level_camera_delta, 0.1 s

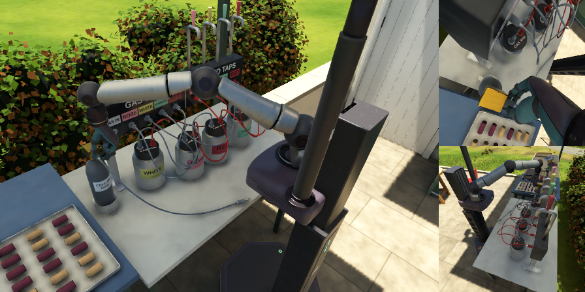R -391 687 785, -45 81 -37, 69 58 44, 10, tips 12 37 123, 23 62 126, 6 62 125, -10 43 56, -22 41 51. Base. Camera 993, 3 62 78, 100 -5 0

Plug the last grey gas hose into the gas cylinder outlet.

R504500497501500501490t507522491i498485495m500487495r500500500l500500500 B500500500
